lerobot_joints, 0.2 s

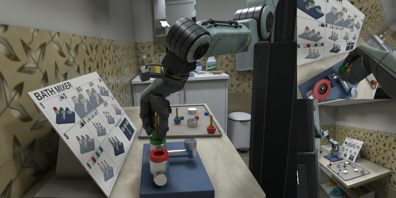R joints 6 42 48 -36 -100 105, 683 -191 119, 0 0 -100, -41 -91 0, 29, tips 18 32 149, 30 80 150, 7 80 150, -13 52 67. Torso joints 753. Base. Camera 1104 140 337, -75 -62 -23, -63 78 -7
{"j1.pos": 6.4, "j2.pos": 41.5, "j3.pos": 48.1, "j4.pos": -35.6, "j5.pos": -100.2, "j6.pos": 104.8, "grip.pos": 25, "thumb_x.pos": 17.9, "thumb_y.pos": 31.9, "thumb_z.pos": 148.5, "index_x.pos": 30.4, "index_y.pos": 80.4, "index_z.pos": 149.8, "middle_x.pos": 7.3, "middle_y.pos": 79.5, "middle_z.pos": 149.5, "ring_x.pos": -13.5, "ring_y.pos": 51.7, "ring_z.pos": 67.4, "t1.pos": 753.2, "forward.pos": 0.0, "left.pos": 0.0, "turn_left.pos": 0.0}

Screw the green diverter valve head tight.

{"j1.pos": 6.2, "j2.pos": 36.7, "j3.pos": 56.9, "j4.pos": -36.9, "j5.pos": -97.5, "j6.pos": 94.1, "grip.pos": 30, "thumb_x.pos": 18.0, "thumb_y.pos": 28.5, "thumb_z.pos": 148.5, "index_x.pos": 30.4, "index_y.pos": 83.0, "index_z.pos": 149.8, "middle_x.pos": 7.4, "middle_y.pos": 82.3, "middle_z.pos": 149.5, "ring_x.pos": -13.5, "ring_y.pos": 51.2, "ring_z.pos": 68.4, "t1.pos": 753.2, "forward.pos": -0.1, "left.pos": 0.0, "turn_left.pos": 0.0}
